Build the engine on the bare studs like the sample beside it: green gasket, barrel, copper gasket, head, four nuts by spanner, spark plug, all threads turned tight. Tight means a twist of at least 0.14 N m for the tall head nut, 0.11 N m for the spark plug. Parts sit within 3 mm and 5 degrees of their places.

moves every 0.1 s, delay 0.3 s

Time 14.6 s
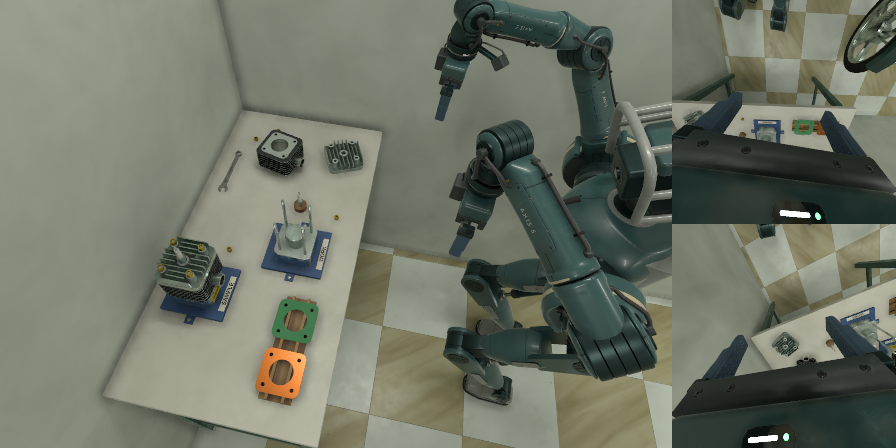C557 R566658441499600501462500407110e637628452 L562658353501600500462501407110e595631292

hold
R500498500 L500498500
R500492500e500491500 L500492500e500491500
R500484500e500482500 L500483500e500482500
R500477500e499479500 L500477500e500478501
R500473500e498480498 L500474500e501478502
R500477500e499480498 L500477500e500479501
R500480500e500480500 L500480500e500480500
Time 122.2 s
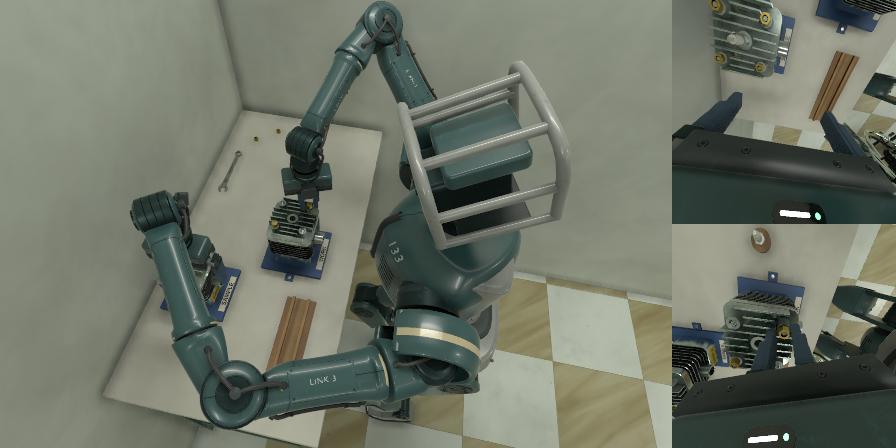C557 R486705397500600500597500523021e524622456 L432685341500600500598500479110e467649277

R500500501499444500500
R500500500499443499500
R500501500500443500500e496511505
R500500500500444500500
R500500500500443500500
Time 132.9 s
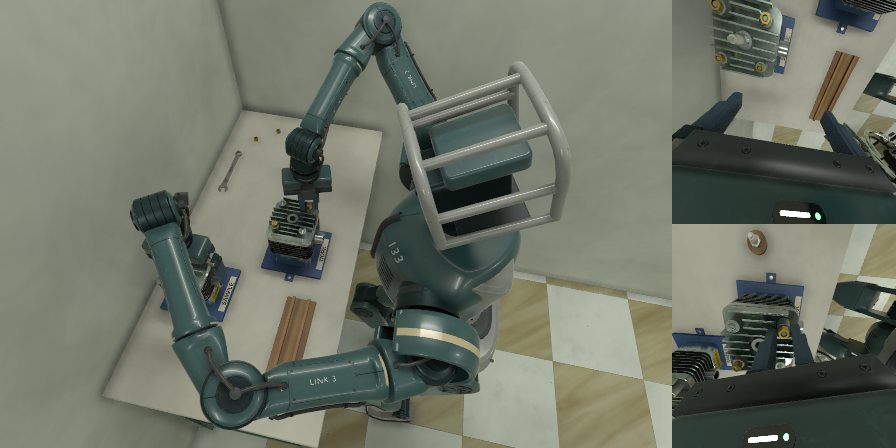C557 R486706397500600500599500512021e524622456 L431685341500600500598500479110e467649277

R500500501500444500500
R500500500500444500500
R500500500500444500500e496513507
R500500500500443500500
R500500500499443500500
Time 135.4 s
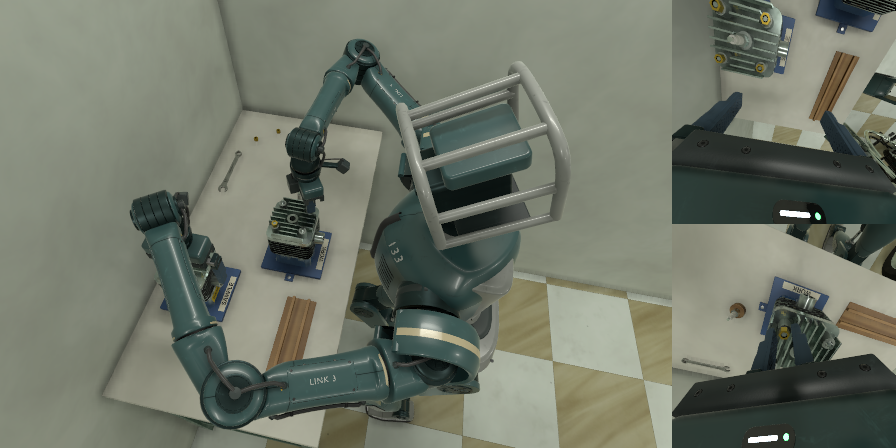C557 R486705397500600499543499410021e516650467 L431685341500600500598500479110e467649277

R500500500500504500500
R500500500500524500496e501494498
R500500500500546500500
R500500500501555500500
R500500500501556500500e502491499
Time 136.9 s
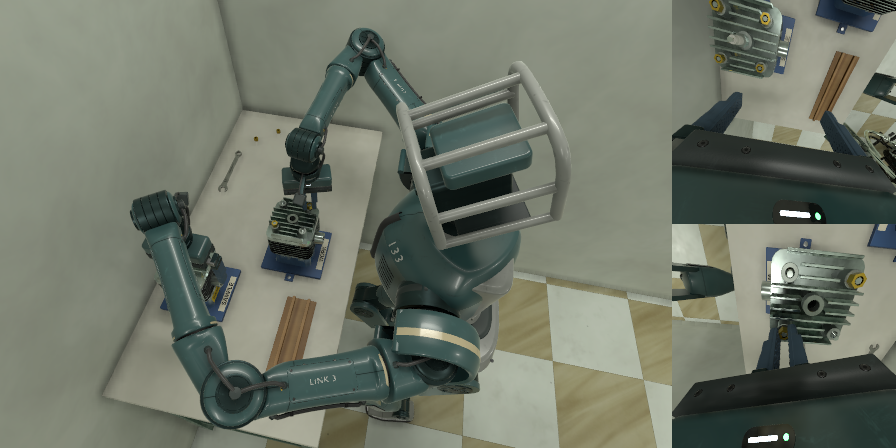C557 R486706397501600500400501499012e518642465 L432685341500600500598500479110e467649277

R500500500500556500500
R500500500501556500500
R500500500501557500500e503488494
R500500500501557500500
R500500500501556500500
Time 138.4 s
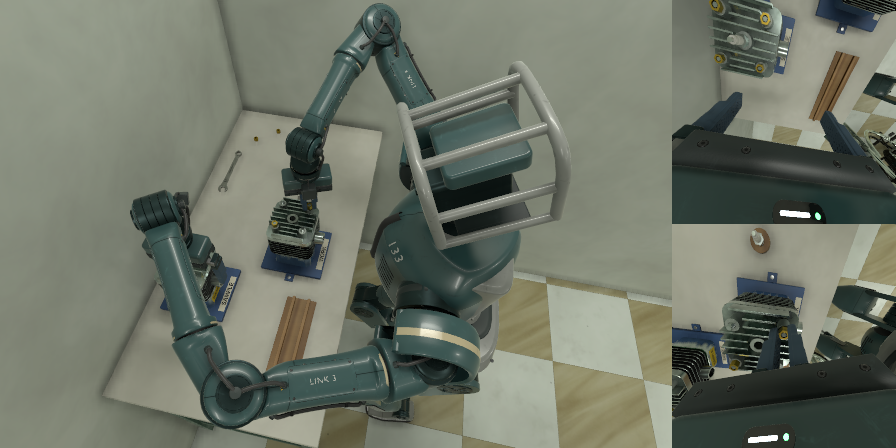C557 R486706398500600500599500516012e523623457 L432685341500600500598500479110e467649277

hold
hold
hold
hold
hold
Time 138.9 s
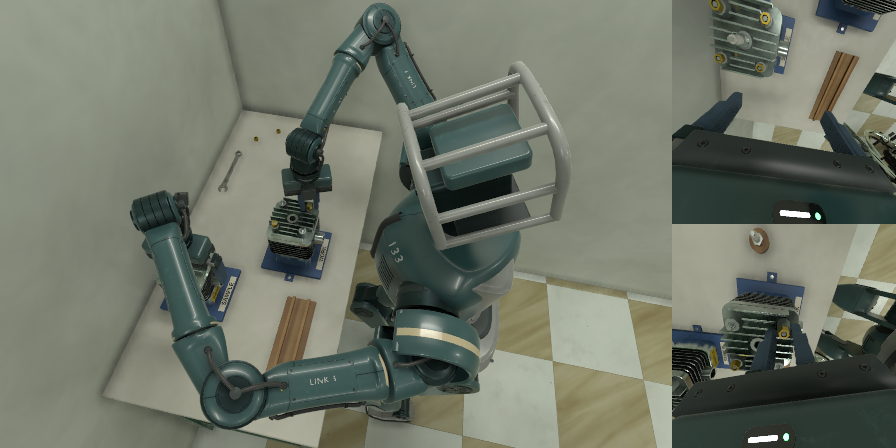C557 R486706397500600500599500516025e523623457 L431685341500600500598500479110e467649277

R500493500
R500486500
R500477500
R500470500
R501469500
R501471500
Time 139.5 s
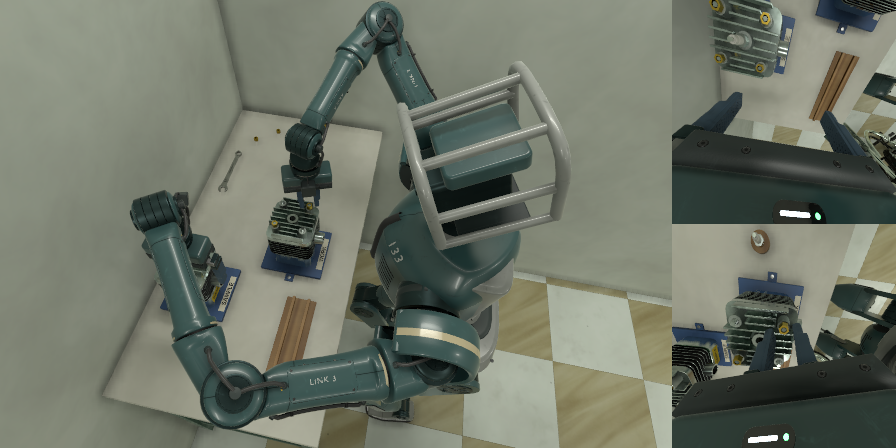C557 R486702397500600500599500516025e525622457 L431685341500600500598500479110e467649277

R500475500
R500480500
R500488500
hold
hold
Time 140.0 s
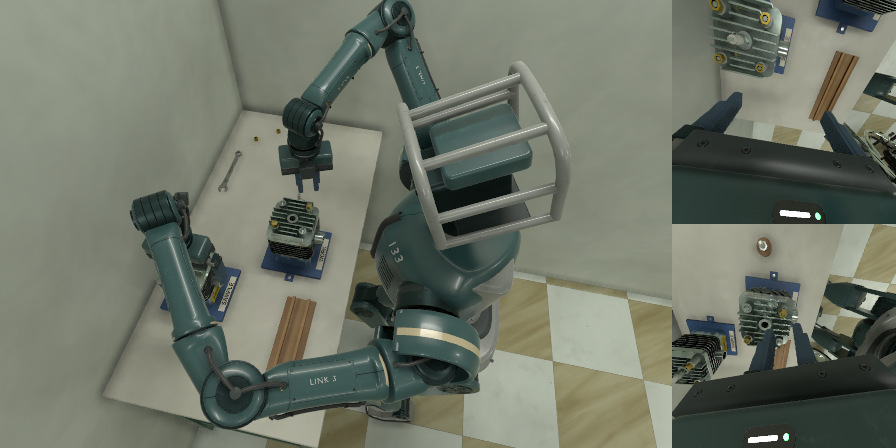C557 R486686397500600500599500516025e530619457 L432685341500600500598500479110e467649277

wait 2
B500500501
B500496511
B499489528
B498483544
B498479554
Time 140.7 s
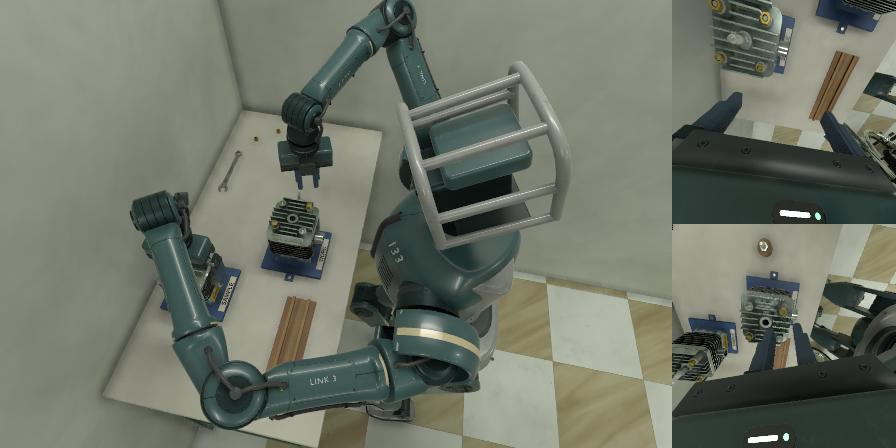C557 R486684397500600500599500517025e531618457 L432685341500600500598500479110e467649277

B499479556
B499481549
B499486535
B499494516
hold
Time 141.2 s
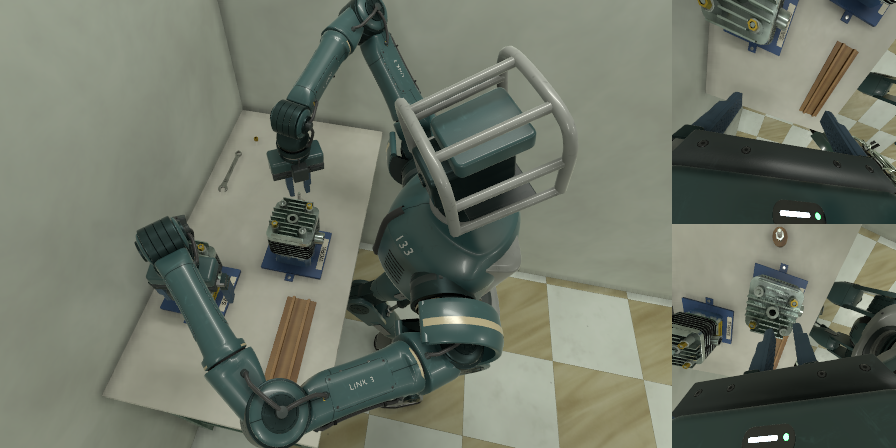C557 R481684392500600500594500534025e515618459 L437685327500600500600500497110e482649271

hold
hold
hold
hold
hold
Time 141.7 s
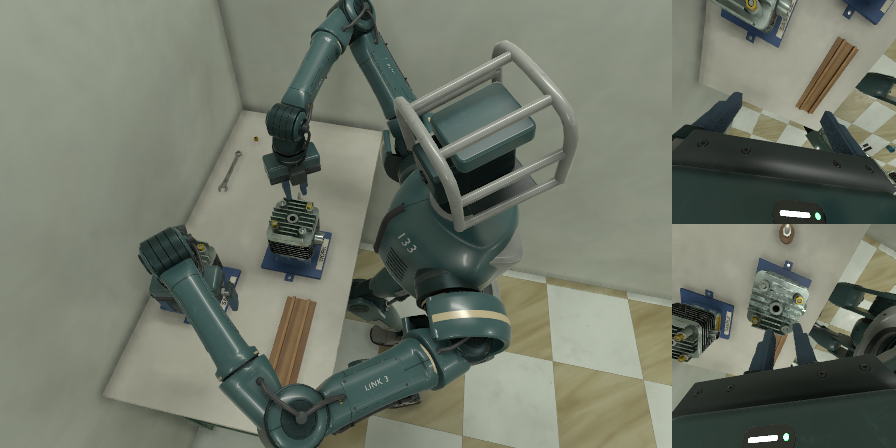C557 R480684391500600500592500538025e509618459 L439685324500600500600500502110e488649269

R492504516500493500500
R484508533500486500500
R479513546500482500500
R477515551500479500500
R478517554500477500500e513530531
R479518556500476500500e515529527
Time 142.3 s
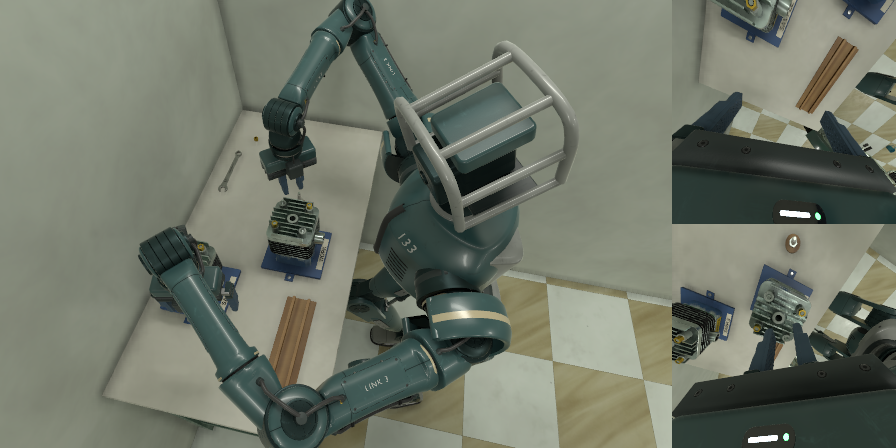C557 R476686398500600500588500548025e510622465 L439685324500600500600500502110e488649269

R480520557500476500500e514535526
R482522557500477500500e513536523
R484523556501477501500
R486524556501476501500
R488526556500476500500
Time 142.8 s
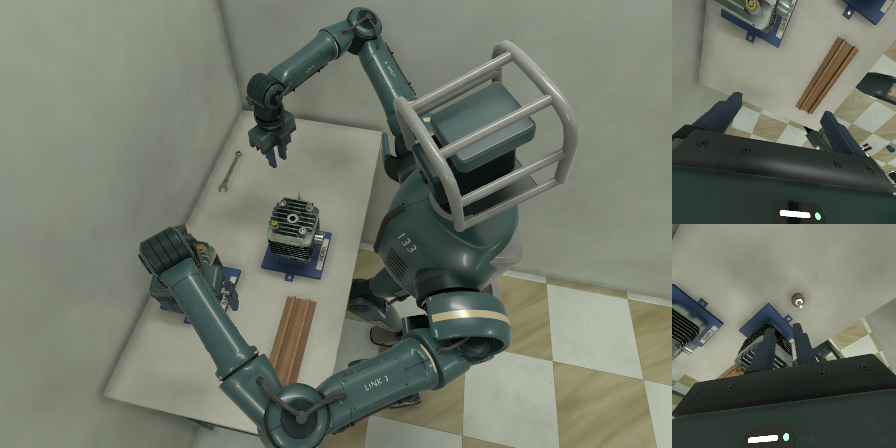C557 R464695428501600499560500580025e517640482 L439685324500600500600500502110e488650269

R489527555500477500500
R491527555500477501500
R493528555500476501500
R494530555500476501500
R495531554500477501500
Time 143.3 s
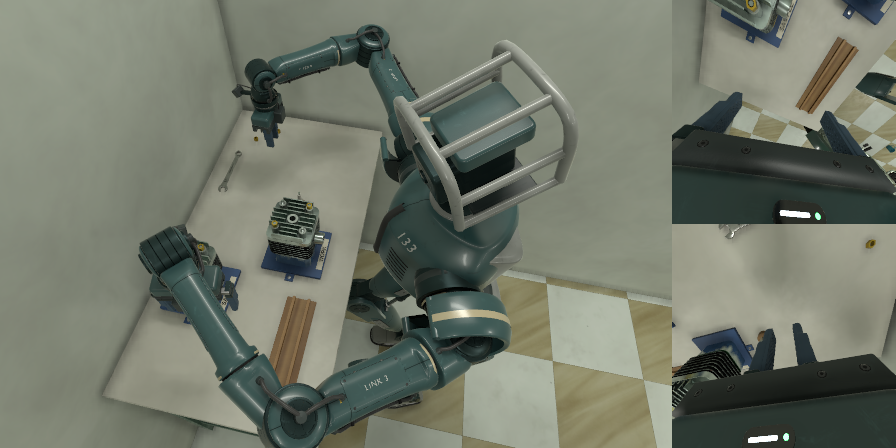C557 R456709459501600500519500598025e525655490 L439685324500600500600500502110e488649269

R497530552501477501500
R499529549501478501500
R499527543500480501500
R499524538500482501500
R500520532500485500500
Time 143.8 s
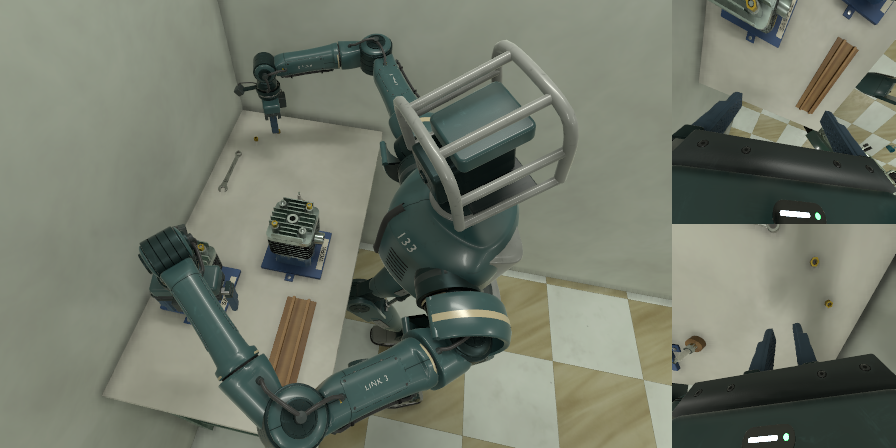C557 R453726489500600500474500597025e528662492 L439685324500600500600500502110e488649269

R501517526500488500500
R500510515501493501500
hold
hold
R500499500500500500500
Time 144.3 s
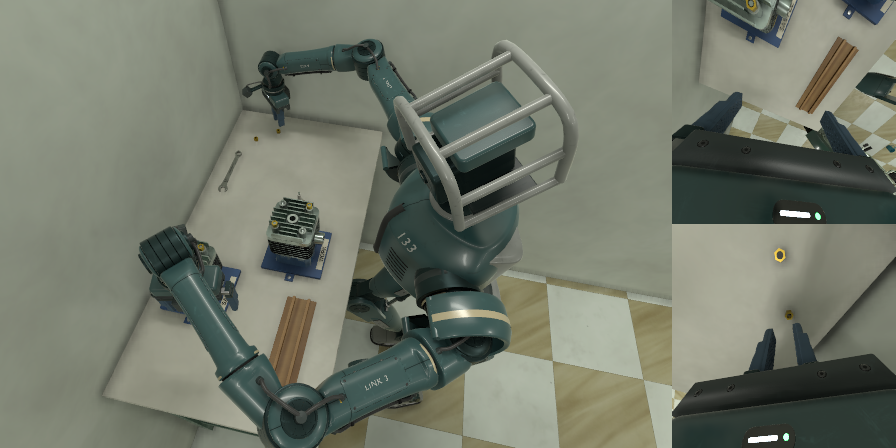C557 R454739509501600499446501584025e524665491 L439685324500600500600500502110e488649269

R500500500
R499501499500498500500
R497507498500488500500
R495513498500478500500
R495516498500474500500
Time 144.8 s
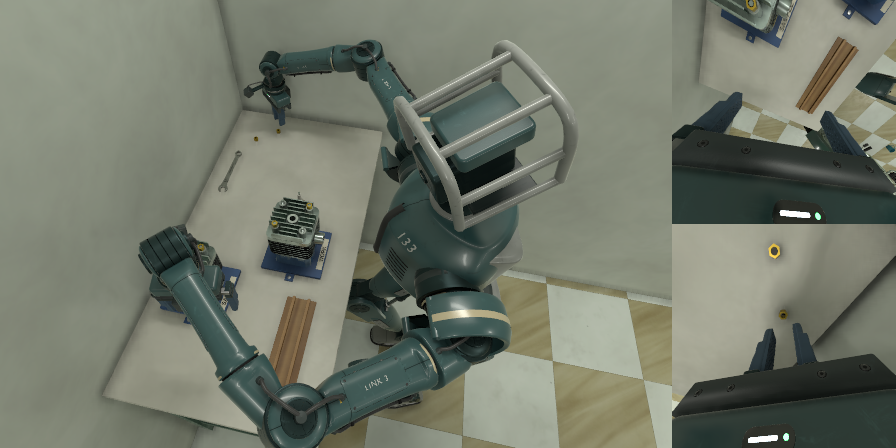C557 R453739511500600500444500583025e524665491 L439685324500600500600500502110e488649269

R496516498499475500500
R498514499499484500500
R499512500
hold
hold
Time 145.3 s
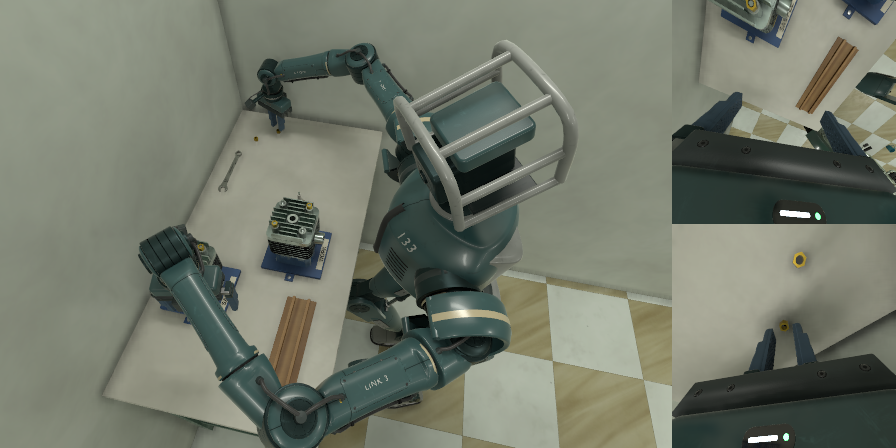C557 R451746509500600500418500557025e520667489 L439685324500600500600500502110e488649269

R500500501
hold
hold
R501501500
R501502500
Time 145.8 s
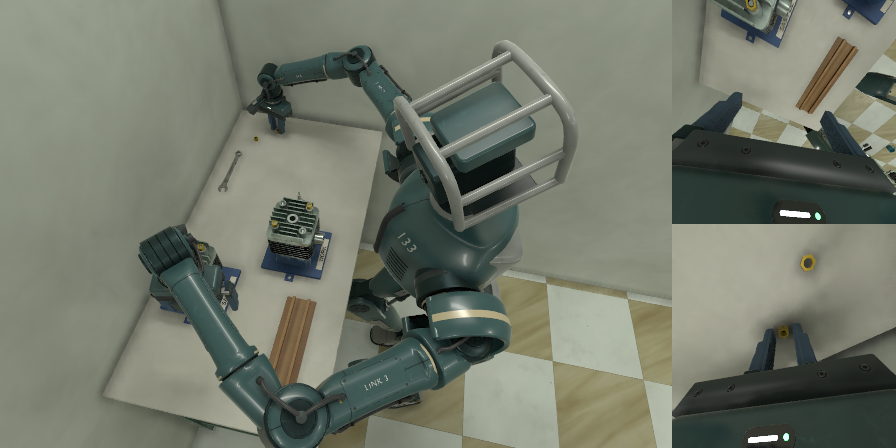C557 R451749509500600499415500553025e519668489 L439685324500600500600500502110e488649269

R500504500
R500505500
R500505500
R500505500
R500500500500500500503
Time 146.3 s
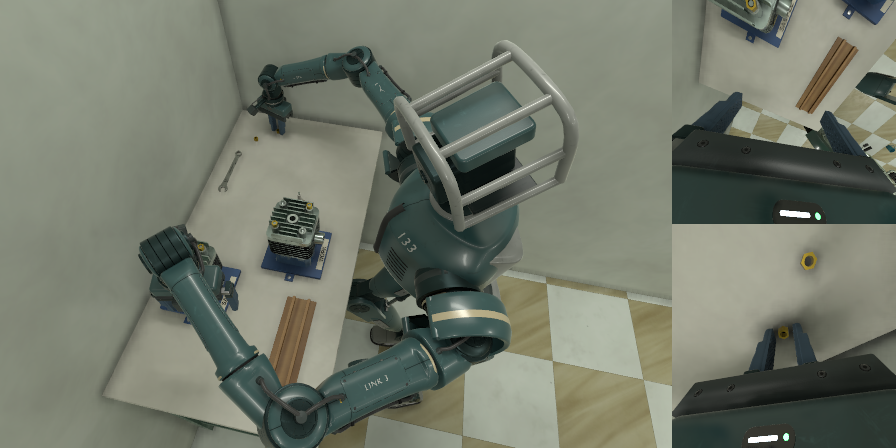C557 R451751510500600500415500553025e518669489 L439685324500600500600500502110e488649269

R500500500500500500503
hold
hold
hold
hold
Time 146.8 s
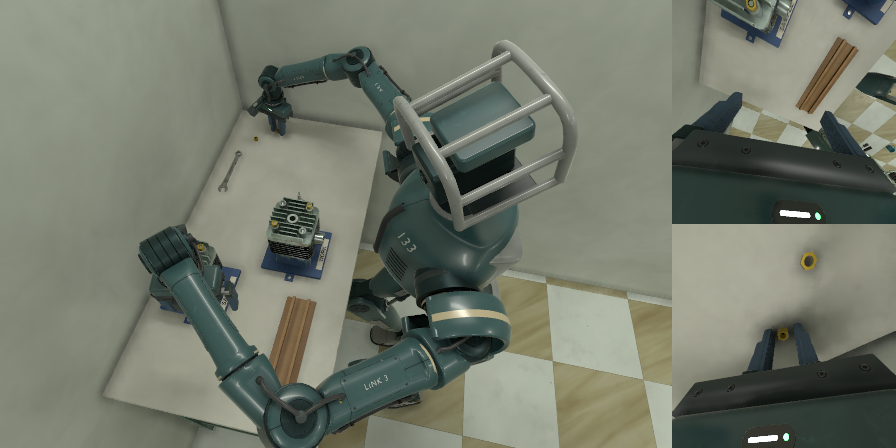C557 R451751510500600500415500553028e519669489 L439685324500600500600500502110e488649269

R500500500500500500480
hold
hold
hold
hold
R500500500500500500496
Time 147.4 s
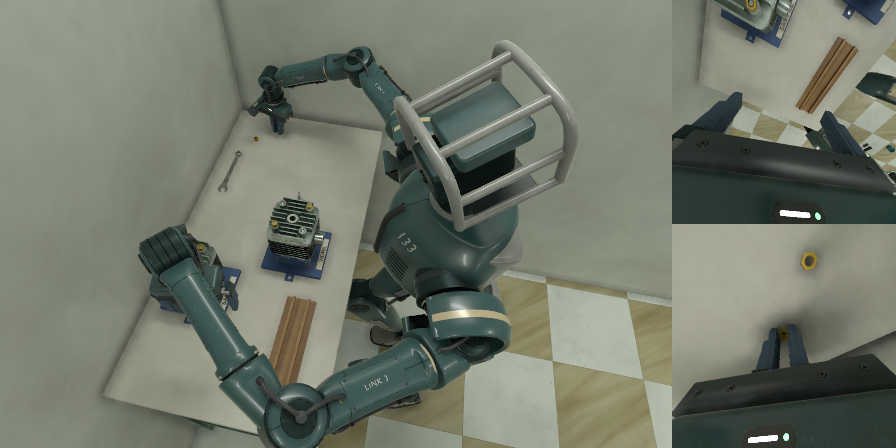C557 R451751510500600500415500553012e519669489 L439685324500600500600500502110e488649269

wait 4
R500493500
R500485497500498500500
R500474486500488500500
R500466473500476499500
R499462462500468500500
R498462454499465500500
R499463450499464499500
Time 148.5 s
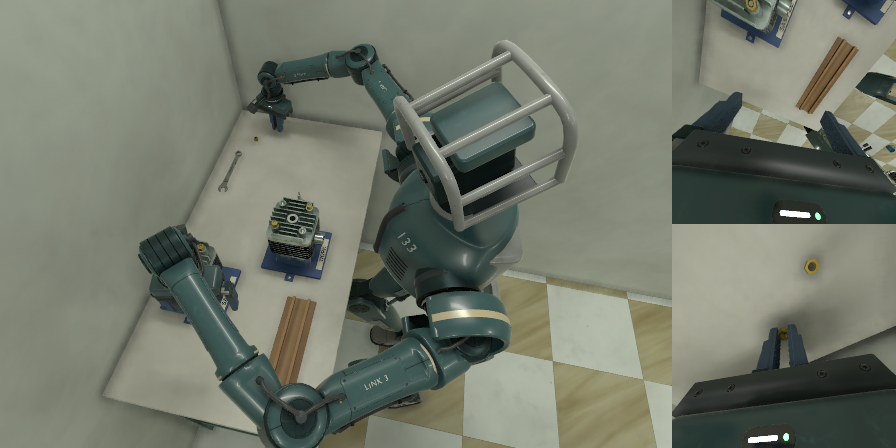C557 R451745507500600500411500546012e521667490 L439685324500600500600500502110e488649269

R499465449500464499500
R499467449500464500500e495488497
R500468447499464500500
R502470445499464499500
R505474445499464499500
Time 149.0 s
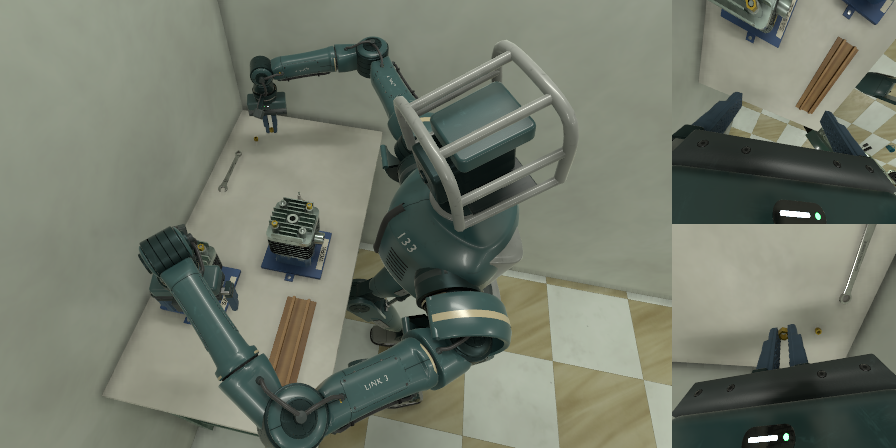C557 R451724482500600501402500482012e526663491 L439685324500600500600500502110e488649269

R509478444499464500500
R512480443499464500500
R515482443500465500500e484484489
R517485443500465500500e482483487
R519488443499465499500e480485485
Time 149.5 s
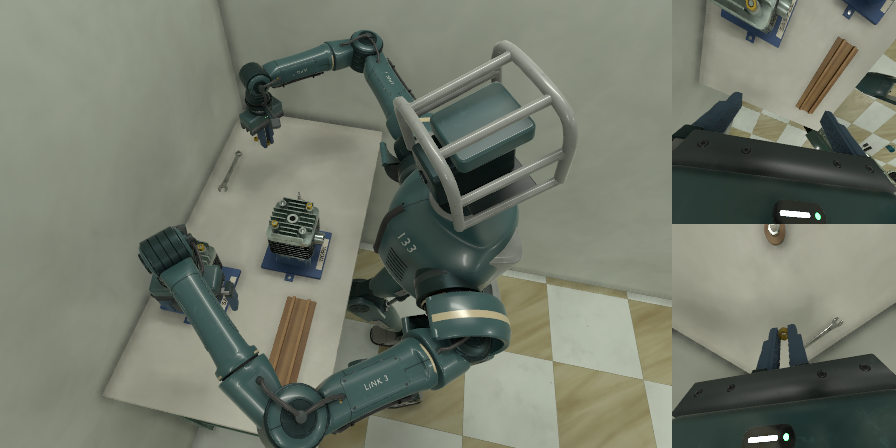C557 R454708452500600500437500423012e520657488 L439685324500600500600500502110e488649269

R520490443499464499500e477486482
R521492443499464500500e476486479
R523494443499465500500e474485474
R523495446500466500500e474486472
R523496449500468499500e474487469
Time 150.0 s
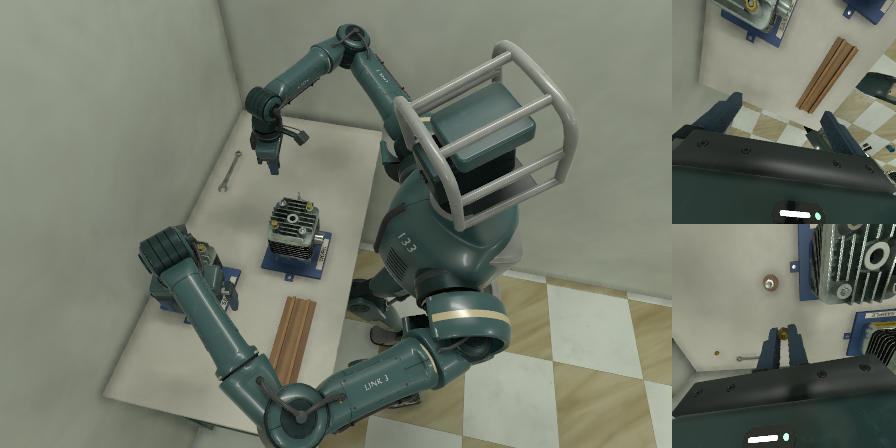C557 R464700420500600501501501400012e509648480 L439685324500600500600500502110e488649269

R521498455499472499500e478490471
R518499462499476500500e482492474
R516499468499479500500
R513499473499483499500
R507500485500490500500
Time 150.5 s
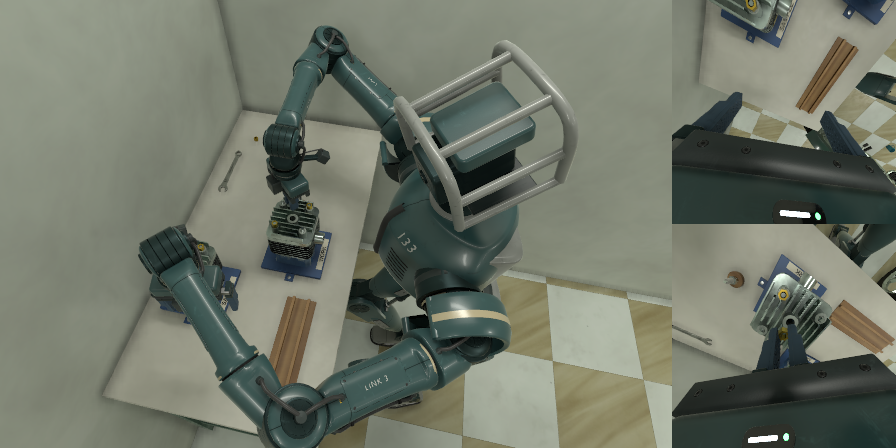C557 R477698391500600501560501420012e495640464 L439685324500600500600500502110e488649269

R502500496500497500500
hold
hold
hold
hold
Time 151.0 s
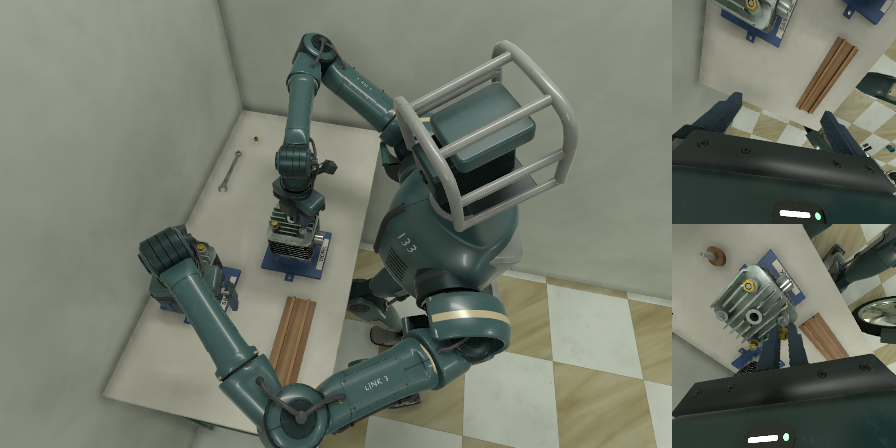C557 R483698380500600500579500438012e489639455 L439685324500600500600500502110e488649269

R500509500
R500516501
R500514501
R500507500
R500503500
hold
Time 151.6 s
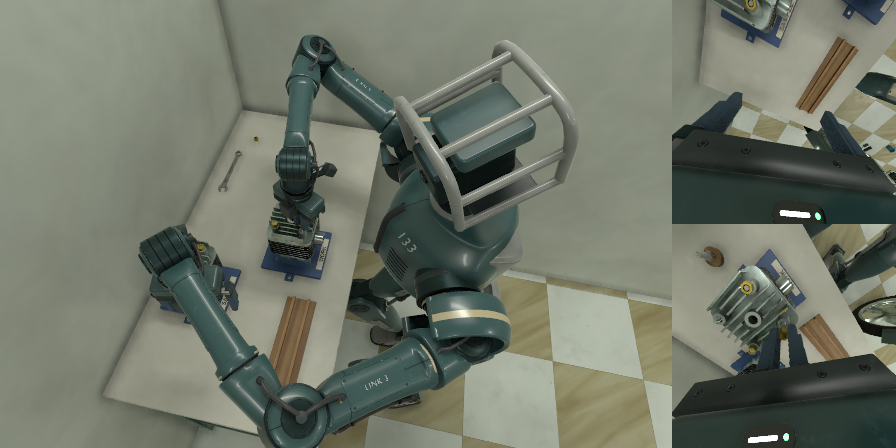C557 R483701380500600500578500438012e489640455 L439685324500600500600500502110e488649269

hold
hold
R500501500
R500504500
R500505500
R500505500
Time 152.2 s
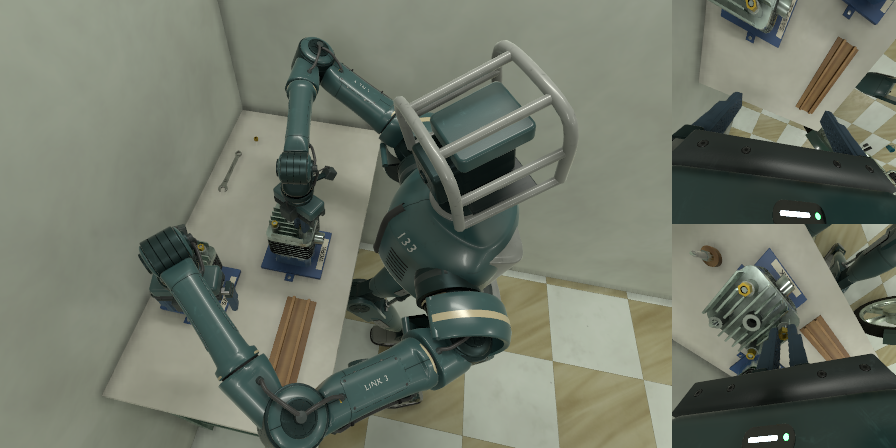C557 R483703380500600500578500438012e488641455 L439685324500600500600500502110e488649269

R500506500
R500505500
R500500500
hold
hold
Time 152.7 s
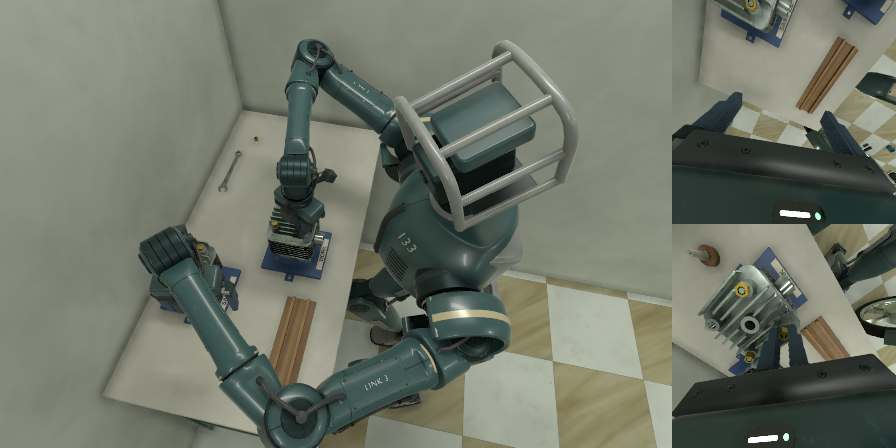C557 R483705380500600500578500438012e488643455 L439685324500600500600500502110e488649269

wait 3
R500500500500524500500
R500500500500547500500
R500500500501555500500e504487497
R500500500501556500500
R501500499500555500500
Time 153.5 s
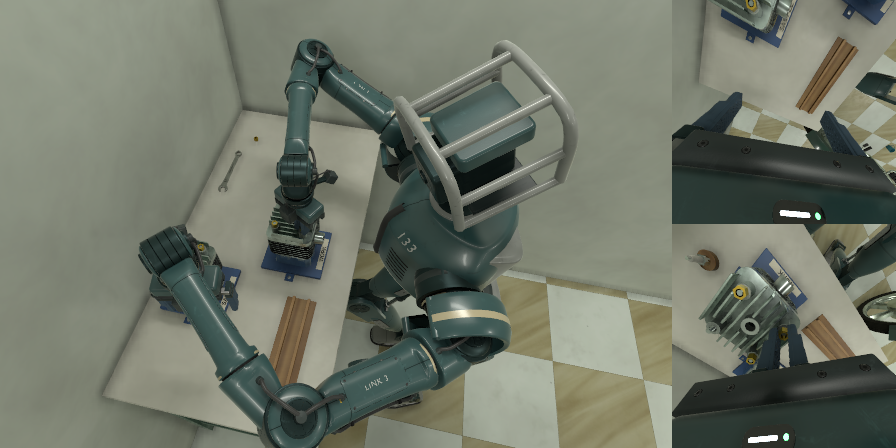C557 R483705380500600500568500427012e488642455 L439685324500600500600500502110e488649269

R501500499500555500500e505487497
R501500499500556500500
R501500499500556500500
R501500499500555500500e507486496
R501500498500555500500
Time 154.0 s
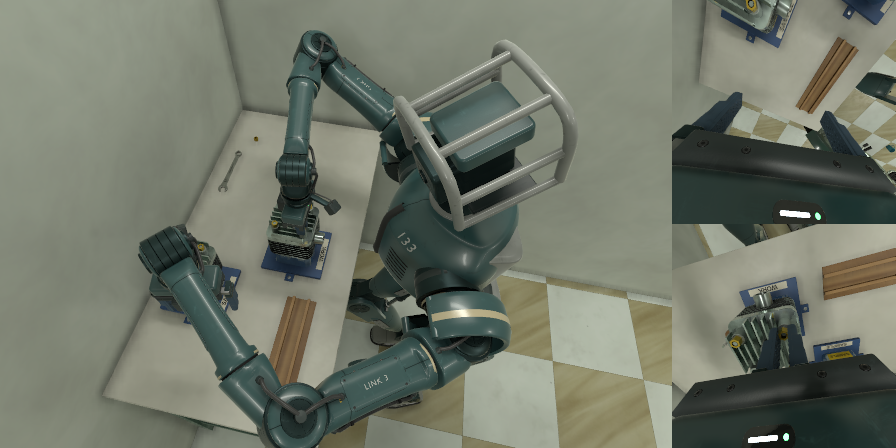C557 R483705380501600500470500405012e490636454 L439685324500600500600500502110e488649269

R501500498501556500500
R501500498500556500500e507484493
R501500498500555500500
R501500498500555500500
R501500498500555500500e510483491
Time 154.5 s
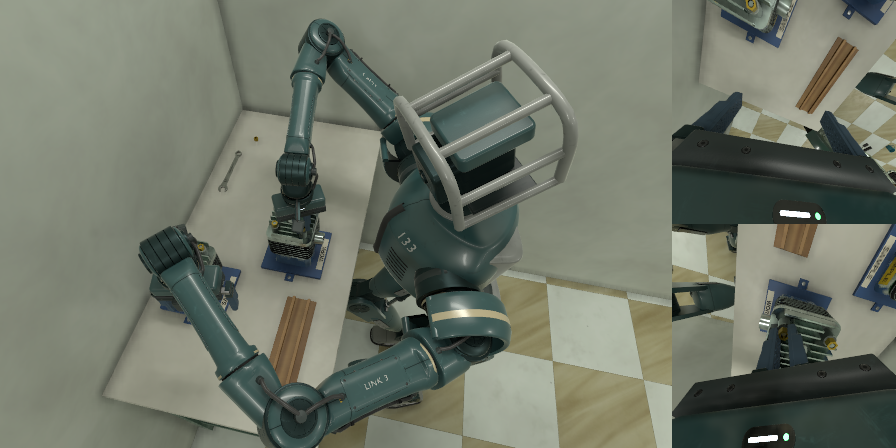C557 R483706381501600500402501481012e494629452 L439685324500600500600500502110e488649269

R501500497500556500500
R501500497500555500500
R500500497500555500500e512481486
R500500497500556500500
R500500497500556501500e509487490
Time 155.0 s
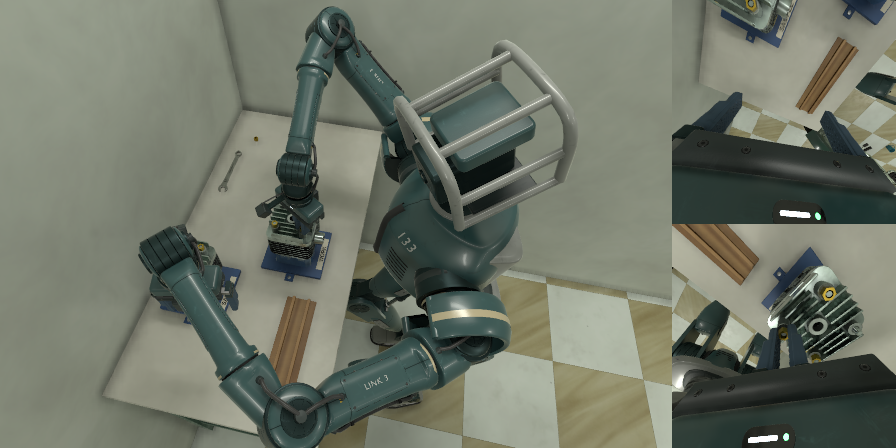C557 R483706381501600499436501576012e499620448 L439685324500600500600500502110e488649269

R500500497500555501500e504494494
R500500497500556500500e501497497
R500500498499555500500e500499499
R500500498500551500500e498501500
R500499498500532500500
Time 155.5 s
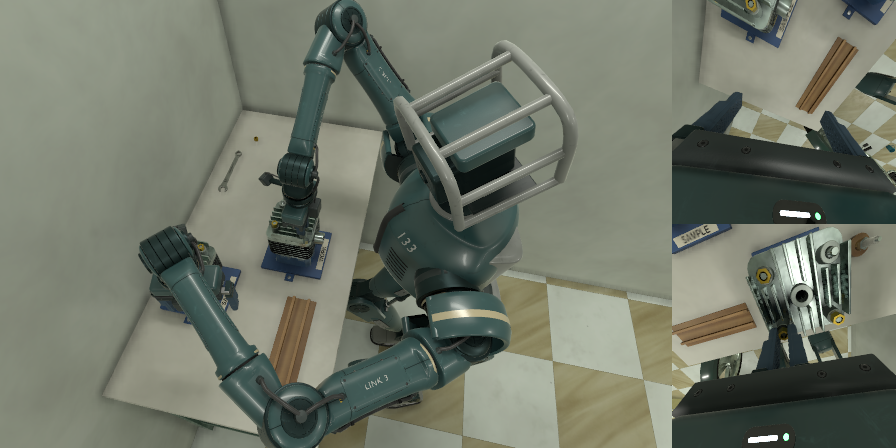C557 R483706380500600500536500593012e504612442 L439685324500600500600500502110e488649269

R500499498499511500500
hold
hold
R500500500500500500500
hold
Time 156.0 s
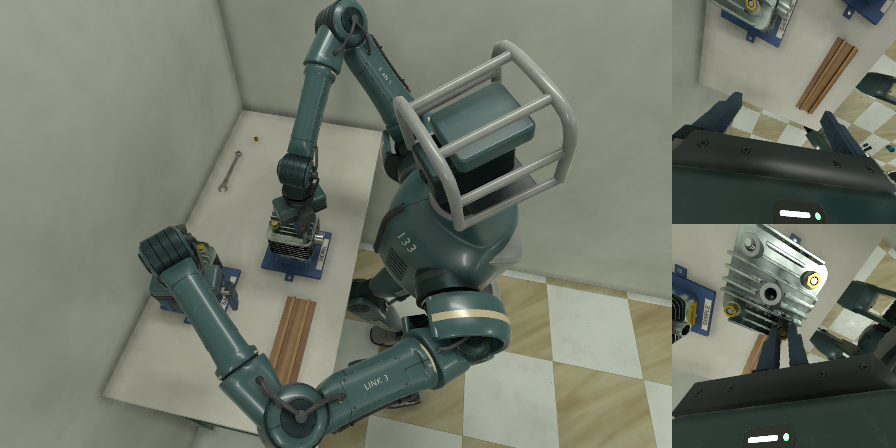C557 R483706380500600500588500547012e504612441 L439685324500600500600500502110e488649269

R500500500500499500500
hold
R500500500500500500510
R500500500500500500509
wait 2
R500500499500491500500
